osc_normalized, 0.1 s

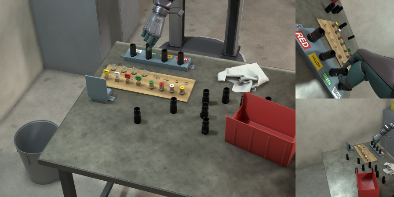R 707 -57 71, 11 -37 -92, 98 20 4, 4, tips 15 29 122, 16 63 122, 7 32 70, -8 28 65, -17 31 56. Base. Camera 2237 465 1192, -71 -25 -66, -31 95 -3

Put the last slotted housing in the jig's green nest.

[-0.001, -0.002, -0.011, 0.000, 0.000, 0.000, 1.00, 0.000, 0.000, 0.000, 0.000, 0.000, 0.000, 0.000, 0.000, 0.000, 0.000, 0.000, 0.000, 0.000, 0.000, 0.000, 0.000, 0.000, 0.000]
